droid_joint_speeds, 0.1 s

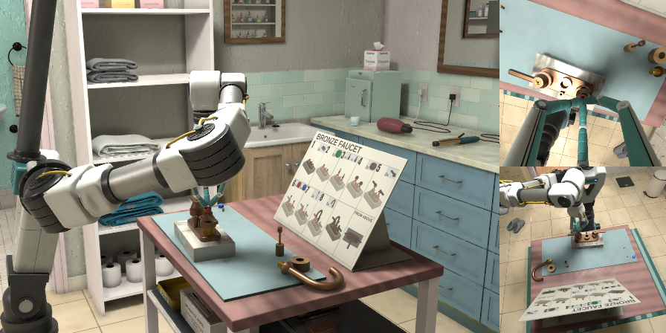R joints 128 46 -90 109 -66 102 -11, 440 -130 146, 0 0 -100, -23 -97 0, 1, tips 0 -5 200, 7 4 200, -6 4 200. Torso joints 191. Base. Camera -34 -1403 581, 41 88 -25, 91 -42 -1

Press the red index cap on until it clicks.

[-0.03, 0.01, -0.01, 0.03, -0.03, -0.03, 0.01, 1.00, 0.000, 0.015, -0.016, -0.001, -0.006, -0.018, 0.020, -0.009, -0.016, 0.000, 0.000, 0.000, 0.00]
